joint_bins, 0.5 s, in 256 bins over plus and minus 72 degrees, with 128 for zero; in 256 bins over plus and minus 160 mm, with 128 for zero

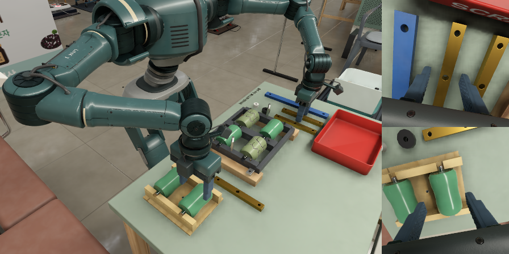R joints 84 69 -94 112 -96 82 -47, 409 -319 88, 0 0 -100, 100 1 0, 64. L joints 85 49 -108 98 -96 70 51, 460 246 16, 0 0 -100, 1 -100 0, 47. Torso joints 400. Base. Camera 672 -632 600, -52 59 -62, 75 66 -1

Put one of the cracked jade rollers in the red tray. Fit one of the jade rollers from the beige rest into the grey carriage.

128 128 128 128 128 128 128 149 134 129 131 133 132 135 123 149 128 128 128 128
